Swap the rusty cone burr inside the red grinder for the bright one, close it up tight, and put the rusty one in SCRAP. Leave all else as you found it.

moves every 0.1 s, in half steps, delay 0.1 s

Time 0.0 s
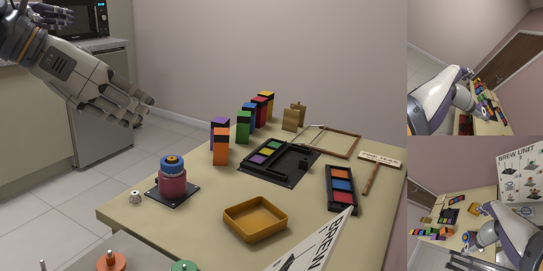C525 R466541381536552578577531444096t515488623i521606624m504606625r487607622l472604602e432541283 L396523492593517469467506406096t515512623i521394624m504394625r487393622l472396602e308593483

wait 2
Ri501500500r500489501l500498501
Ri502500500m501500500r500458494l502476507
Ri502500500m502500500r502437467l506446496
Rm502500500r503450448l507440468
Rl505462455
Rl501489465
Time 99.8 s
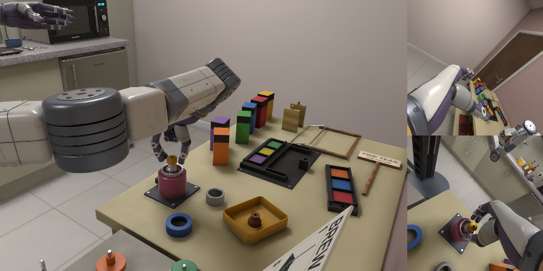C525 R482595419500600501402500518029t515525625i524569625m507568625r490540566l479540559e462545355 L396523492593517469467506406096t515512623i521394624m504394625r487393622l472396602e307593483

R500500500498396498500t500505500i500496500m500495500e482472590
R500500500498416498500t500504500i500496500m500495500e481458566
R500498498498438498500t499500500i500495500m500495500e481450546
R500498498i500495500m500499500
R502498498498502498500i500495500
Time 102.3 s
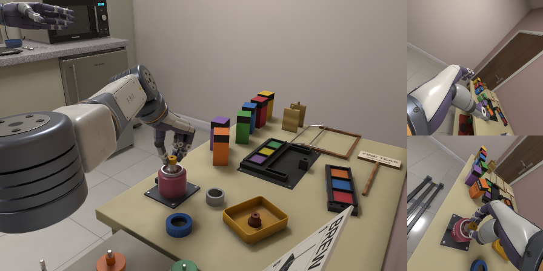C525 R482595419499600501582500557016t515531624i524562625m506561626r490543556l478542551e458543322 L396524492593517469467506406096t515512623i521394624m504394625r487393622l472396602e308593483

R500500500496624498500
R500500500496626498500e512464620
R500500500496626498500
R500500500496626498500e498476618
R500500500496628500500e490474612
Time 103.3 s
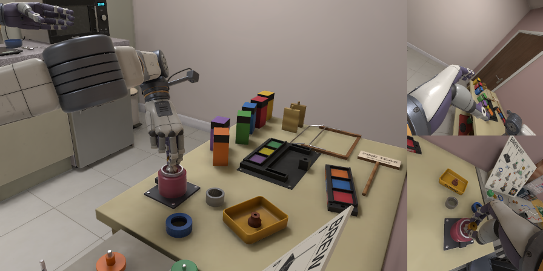C525 R482595419500600500531500405016t516530625i523561625m506561625r490543556l478542551e458531364 L395523492593517469467506406096t515512623i521394624m504394625r487393622l472396602e307593483

R500500500500540500500t500498500i500502500m500502500
Rt501496500i500505500m500504500
R500500500500506500500t501492500i500509500m500510500r500499502l500499501
Rt500494500i500509500m500509500r500497503l501498505
Ri500505500m500505500r500499505l500499504
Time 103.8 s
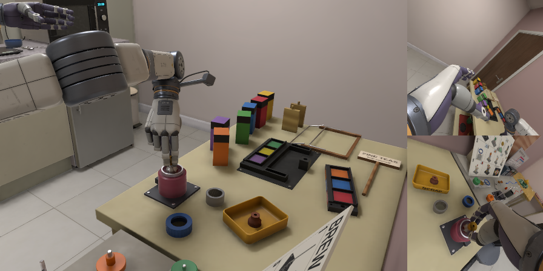C525 R482595419500600500500500400027t516525625i524567625m506566626r490543556l478541551e457531369 L395523492593517469467506406096t515512623i521394624m504394625r487393622l472396602e307593483

R500500500500498500500t499500500i500501500r500499503l501498504
R500500500500486500500r500500502l501499504e498490496
R500500498500470500500r500499505l501499504
R500500500500446500500l500501503
R500500498500426500500r500499503l500500501
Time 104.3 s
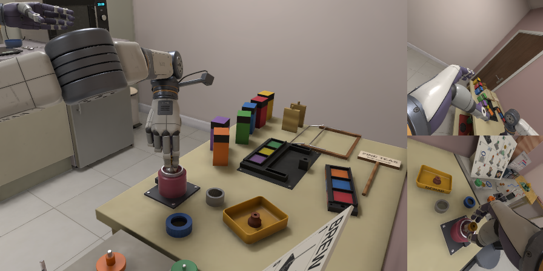C525 R482595419500600500508500400034t515522625i524571625m506572626r490541562l479539558e456530369 L396524492593517469467506406096t515512623i521394624m504394625r487393622l472396602e307593483

R500500500500402500500r500500502l500500501e505478448
R500500500500388500500r500500501
R500498500500378500500
R498500500500376502500
R498500500500376502500e514536384
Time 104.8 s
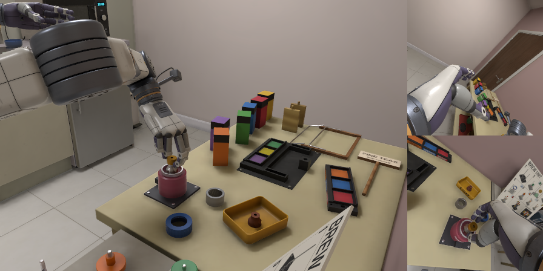C525 R482595419500600500582500442034t515522625i524571625m506572626r490540566l478539560e459527351 L395523492593517469467506406096t515512623i521394624m504394625r487393622l472396602e307593483

R500500500500376500500
R502500498502376500500
R502500498502376500500
R500500498500380500500
R500500500500386500500
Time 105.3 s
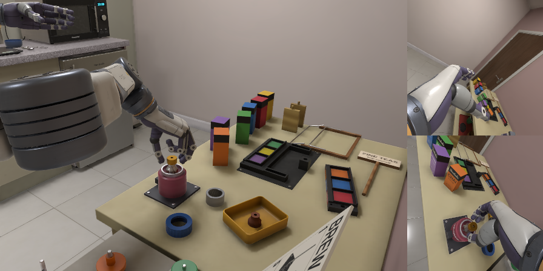C525 R482595419500600499592501539034t515522625i524571625m506571626r490540566l478539560e458539324 L395523492593517469467506406096t515512623i521394624m504394625r487393622l472396602e307593483

R502500500502396500500
R502500500502402502500
R502500498502406502500
R502500500502408502500
R502502500500408500500
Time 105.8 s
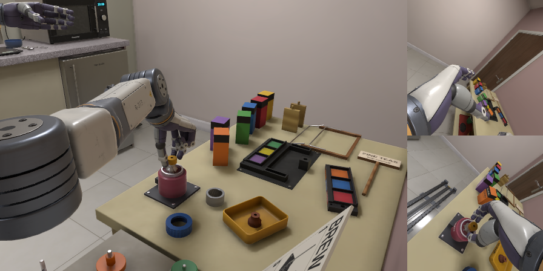C525 R482595419500600499534501594034t515522625i524571625m506571626r490540566l478539560e456544316 L395523492593517469467506406096t515512623i521394624m504394625r487393622l472396602e307593483

R502500502500406500500
R502500500500398500500e519516552
R500500500500390502500
R500502500500382502500
R500500502500376500500
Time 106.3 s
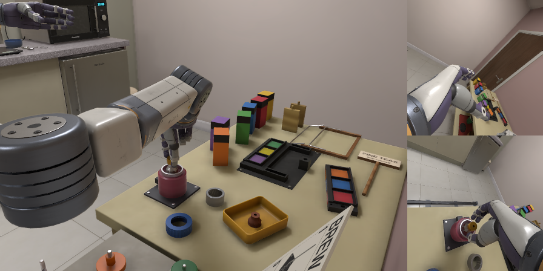C525 R482595418500600499464501593034t515522625i524571625m506571626r490540566l478539560e459546324 L395523492593517469467506406096t515512623i521394624m504394625r487393622l472396602e307593483

R500500502500376500500e514494626
R498500502500374500500t500506500i500495500m500494500
R500498500500374500500
R500500500498376500500t500506500i500495500m500494500e488494622
R500500500498388498500t500501500i500499500m500499500e484482600
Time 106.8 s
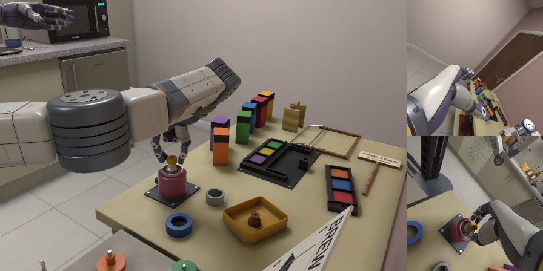C525 R482595419500600501400499510025t515527625i524567625m506566626r490540566l478539560e462546357 L396523492593517469467506406096t515512623i521394624m504394625r487393622l472396602e307593483

R500498502498404498500t500506498i500497499m500497498r500500499l500500499e478454580
R500498500498426498500t500512496i499494498m500494497r500500497l501500497e479446558
R502496498498446498500t501519494i499492498m500492497e483454540
R500496498498480498500r500500497l501501497
R500496498498516498500i499494499r500500497l501501497
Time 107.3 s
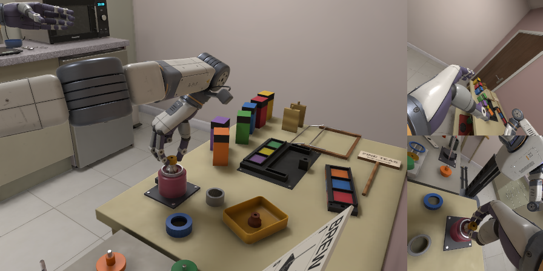C525 R482595419499600501414499448017t516530624i523563625m506561624r490540563l479539557e458538370 L396524492593517469467506406096t515512623i521394624m504394625r487393622l472396602e308593483

R500498498498552498500m499495498r500500497e506496476
R500498496498576498500i499494498r500500497l500500498
R500498498498598496500r500500497l500500498
R500498498498614498500l500500498
R500498498500624498500
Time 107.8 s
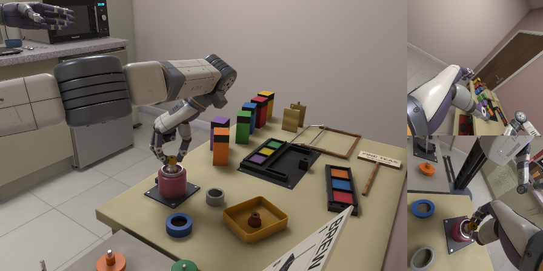C525 R482595419499600500401499487017t516530624i523562625m506561624r490540559l479540554e460538363 L396524492593517469467506406096t515512623i521394624m504394625r487393622l472396602e307593483

R500496498500626498500r500501498l500501499
R498496498500628498500
R498498498500626498500e486502368
R498498498502622498500m500494498r499502499l500501499
R498498500502618498500
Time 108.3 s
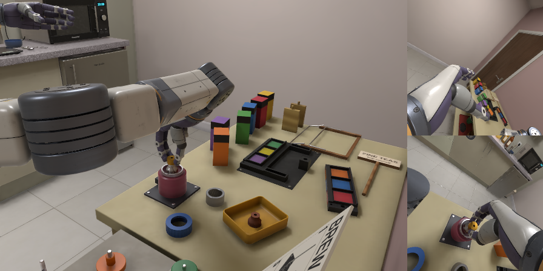C525 R482595419500600499443501582016t515531624i523563625m506562624r490541557l479541552e460540329 L396524492593517469467506406096t515512623i521394624m504394625r487393622l472396602e307593483

R498498500502608500500
R498498500502600500500e483502444
R498498500502594498500
R498498502502592498500e492512474
R498498502502594498500e500524492
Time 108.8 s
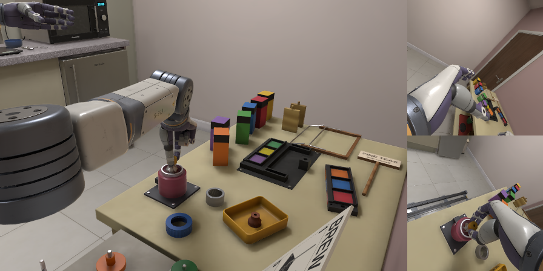C525 R482595419499600499515501599016t515531624i523563625m506562624r490542556l478542551e456541317 L396523492593517469467506406096t515512623i521394624m504394625r487393622l472396602e307593483

R500498500500596498500
R500498502500602498500
R500498502500608498500
R500498502500616500500
R500498502500622500500
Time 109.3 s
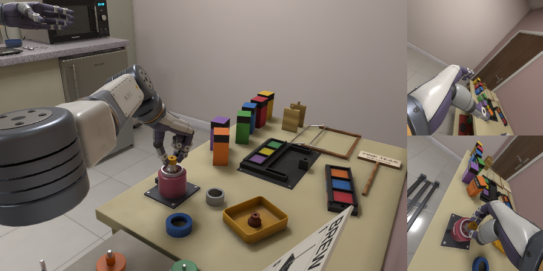C525 R482595419500600500586500551016t515531624i523563625m506562624r490542556l478542551e459541324 L395523492593517469467506406096t515512623i521394624m504394625r487393622l472396602e307593483

R500498502500626500500e514464614
R502498502498626498500
R502498500498626498500t503516495i499493498r500501500e500472620
R502498500498626500500
R500500500498626500500e488482604
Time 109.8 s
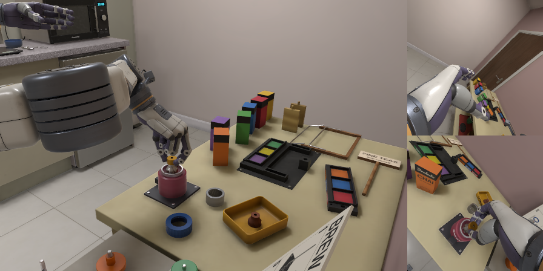C525 R482595419500600500593500464016t515531624i523563625m506562624r490542556l478542551e461535345 L395523492593517469467506406096t515512623i521394624m504394625r487393622l472396602e307593483

R500500500498624502500e482478596
R500498500500614500500e480476580
R502498498500600500500t502512496i499495498m500495498e485490562
R502498498500578500500t501505499i500498499m500498499
R502498498500558502500t500499500i500501500m500501500
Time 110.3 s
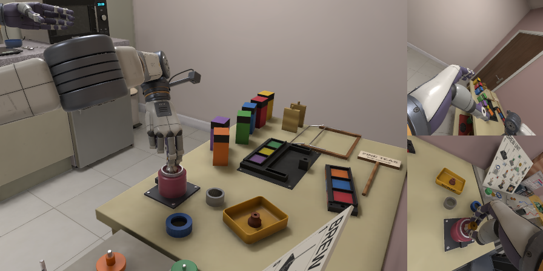C525 R482595419501600500526500404016t516531624i523563625m506561624r490543556l478542551e458532366 L395524492593517469467506406096t515512623i521394624m504394625r487393622l472396602e308593483

R500498500500532502500t500498500i500503500m500503500e496502514
Rt500496500i500505500m500505500
R500500500500502500500t501494500i500506501m500508501r500500503l500500502
Rt500495500i500505501r500500504l500499503
Rr500499503l501497504
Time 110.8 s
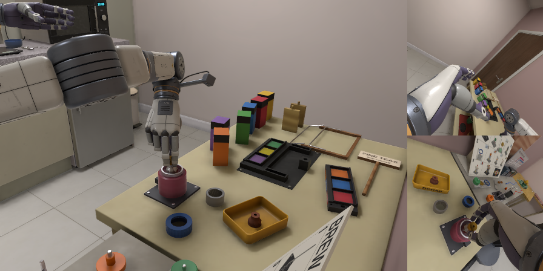C525 R482595419500600499500499400027t515525624i524568625m506567624r490543557l478542551e457532369 L395523492593517469467506406096t515512623i521394624m504394625r487393622l472396602e307593483

R500500500i500502500r500498506l501498505
Rl500500503
R500500500500486500500r500500503l500500503
R500500500500470500500r500500502
R500500500500446500500
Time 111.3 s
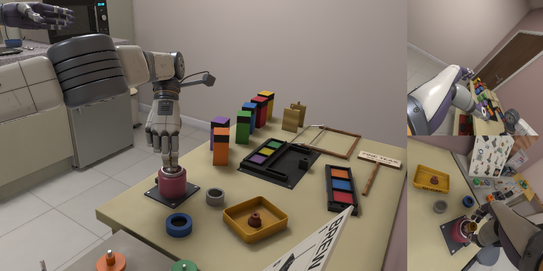C525 R482595419500600499502499400034t515522624i524571625m506571625r490541564l478540558e457532369 L395523492593517469467506406096t515512623i521394624m504394625r487393622l472396602e307593483

R500500500502426500500l501500501
R500500500502402500500r500499501e507478446
R500498500500388500500
R500498498500378500500
R498500498500376500500e508498402
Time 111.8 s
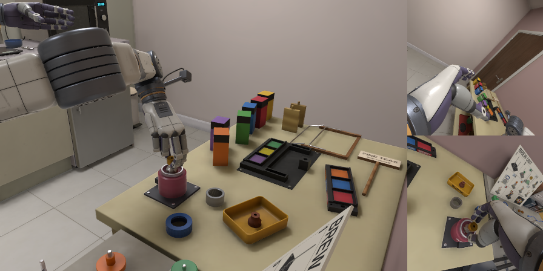C525 R482595419500600500561500421034t515522624i524571625m506571625r490540566l479539559e458529359 L396523492593517469467506406096t515512623i521394624m504394625r487393622l472396602e307593483

R498502500500376500500e510526388
R498502500500374500500
R500500500500376500500
R502500498500378500500
R502498498500380500500
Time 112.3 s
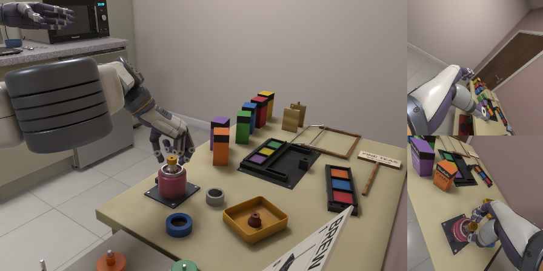C525 R482595419500600500598500519034t515522624i524571625m506571625r490540566l479539559e459536329 L396523492593517469467506406096t515512623i521394624m504394625r487393622l472396602e307593483

R502500498500386500500e484538418
R502498500502396502500
R502500500502400502500
R502500500502406502500
R504500500502408502500
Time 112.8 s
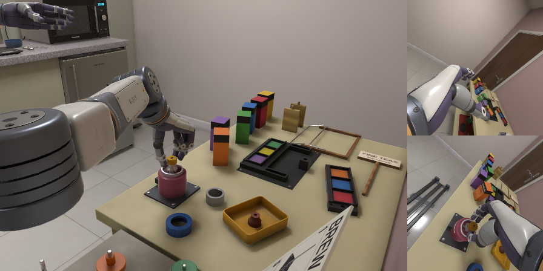C525 R482595419500600499547500588034t515522624i524571625m506571625r490540566l479539559e456543316 L395523492593517469467506406096t515512623i521394624m504394625r487393622l472396602e307593483

R502500500500408502500
R502500500500406500500e513512534
R500500500500398500500
R500502500500390500500
R500500502502382500500
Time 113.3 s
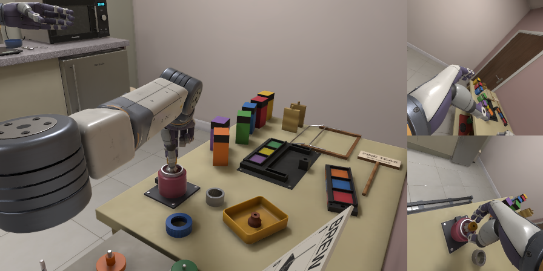C525 R482595418500600499481501598034t515522624i524571625m506571625r490540566l479539559e458545321 L395523492593517469467506406096t515512623i521394624m504394625r487393622l472396602e307593483

R500500502502378500500
R500500502500376502500
R500500502498374500500t500504500i500496500m501495500
R500502500498374500500e496498630
R500500500498378500500t500504500i500495500m500495500
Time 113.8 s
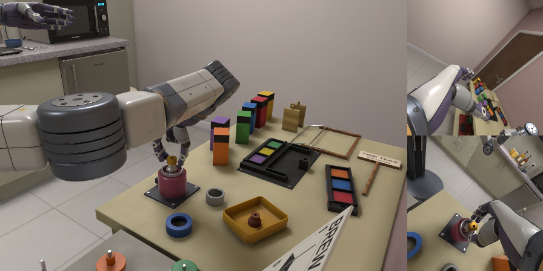C525 R482595419500600500404500529030t515524624i524569625m506568625r490540566l479539559e462546352 L396523492593517469467506406096t515512623i521394624m504394625r487393622l472396602e307593483

R500500500498390500500t500504500i500495500m500496500e482484598
R498500500498402498500i500495500m500497500e480462580
R500500500498426498500t500501500i500497500e479452554
R502498498498446498500t499503499i500500499m500499499r500500499e483458538
R502498498498482498500t500510497i499497498m500496498r500500497l500500498
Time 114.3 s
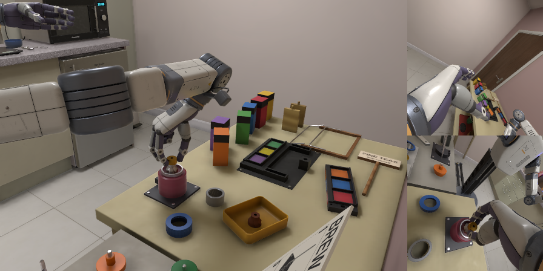C525 R482595419499600500412499453021t516527624i524563625m507563625r490540566l479539559e458539369 L396523492593517469467506406096t515512623i521394624m504394625r487393622l472396602e308593483

R502498498500516498500t500517495i499494498m499493497
R500500500500550498500i499493498r500500497l501500497e507498472
R500498498500574500500t501516495i499493498m499493497r500500497
R500498500500598500500i499493498m500492497r500500497l501501498e513496428
R500500500500614500500r500500497l500500498
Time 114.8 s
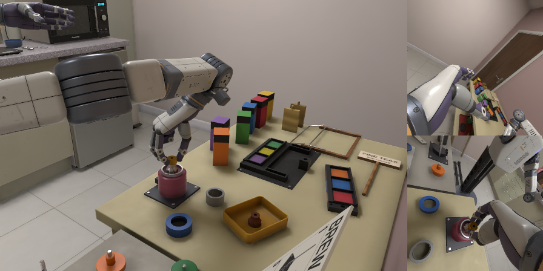C525 R482595419500600500402500479017t516530624i523562624m506562624r490540562l479539556e460538362 L396523492593517469467506406096t515512623i521394624m504394625r487393622l472396602e307593483

R500500498500624500500r500500497l500500498
R500498498502626500500l500500498
R500498498502626500500r500501498l500501498
R500498498500624498500
R500500500500618498500
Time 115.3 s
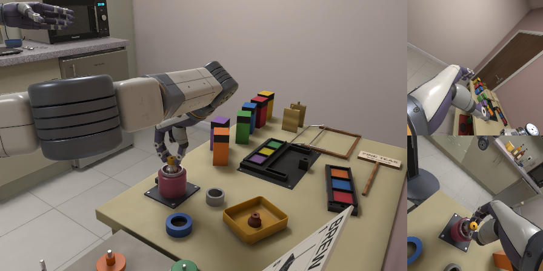C525 R482595419500600499423500563016t516530624i523562624m506562624r490540559l479540553e461539339 L396523492593517469467506406096t515512623i521394624m504394625r487393622l472396602e307593483

R500500500502612498500r499501498l500501499
R500500500502604498500e479508422
R500498500502598498500
R500500500500592500500i499492498r500502499l500501499
R498500500500592500500e494516478
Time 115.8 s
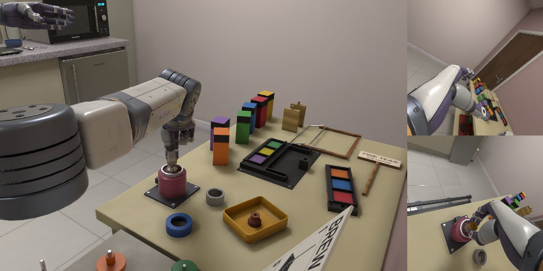C525 R482595419500600499507501600016t516531623i523562624m506562624r490541556l478541551e456542317 L395523492593517469467506406096t515512623i521394624m504394625r487393622l472396602e307593483

R500500500500592500500
R500500500500594500500e506514510
R500500500500600500500e511510528
R500500500500610500500t501514496i499493498m500493497
R500500500500618500500
